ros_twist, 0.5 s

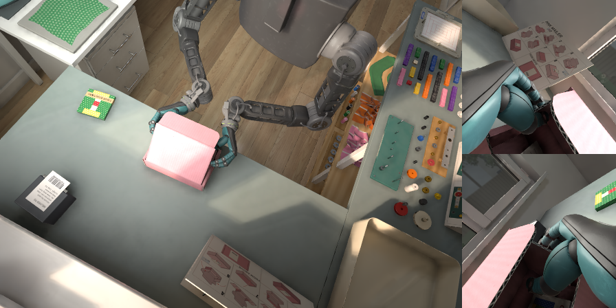R 526 -108 891, 86 47 -17, 48 -88 1, 40, tips 14 21 124, 21 75 125, 4 75 125, -13 75 121. L 491 91 896, 97 -17 -15, -17 -99 -1, 0, tips 17 -39 122, 21 -53 125, 4 -54 126, -12 -59 120. Base. Camera 768 240 1814, -35 -12 -93, -61 78 13

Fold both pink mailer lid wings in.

right_twist: {linear: {x: -0.033, y: -0.025, z: 0.007}, angular: {x: 0.00, y: 0.00, z: 0.00}}
right_gripper: {position: 0.037}
right_thumb: {thumb_x: 0.000, thumb_y: 0.000, thumb_z: 0.000}
right_index: {index_x: 0.000, index_y: -0.003, index_z: 0.000}
right_middle: {middle_x: 0.002, middle_y: -0.003, middle_z: 0.000}
right_ring: {ring_x: 0.000, ring_y: 0.000, ring_z: 0.000}
left_twist: {linear: {x: 0.000, y: 0.000, z: 0.000}, angular: {x: 0.00, y: 0.00, z: 0.00}}
left_gripper: {position: 0.000}
left_thumb: {thumb_x: 0.000, thumb_y: 0.000, thumb_z: 0.000}
left_index: {index_x: 0.000, index_y: 0.000, index_z: 0.000}
left_middle: {middle_x: -0.001, middle_y: 0.004, middle_z: -0.003}
left_ring: {ring_x: 0.000, ring_y: 0.000, ring_z: 0.000}
cmd_vel: {linear: {x: 0.000, y: 0.000}, angular: {z: 0.000}}
